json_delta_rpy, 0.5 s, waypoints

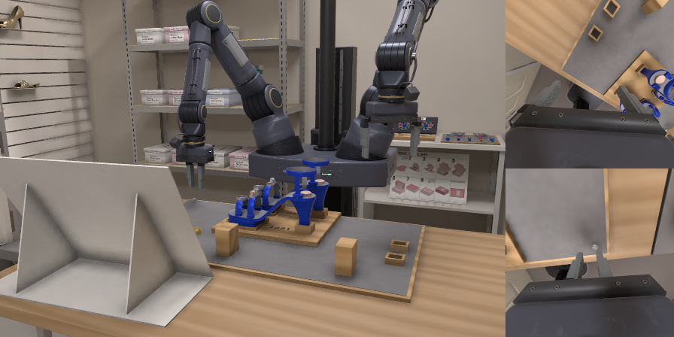R 341 -312 850, 0 1 -100, -4 -100 -1, 25. L 401 269 994, 0 0 -100, 50 -87 0, 110. Base. Camera 1524 409 1199, -89 -40 -22, -40 91 -2

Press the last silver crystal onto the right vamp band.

{"right": {"position": {"x": -1.8, "y": -10.7, "z": -14.6}, "rotation": {"roll": -0.4, "pitch": -0.3, "yaw": -0.4}}, "left": {"position": {"x": 0.0, "y": 0.1, "z": 0.0}}, "base": {"forward": 0.1, "left": -0.2, "turn_left": 0.0}}
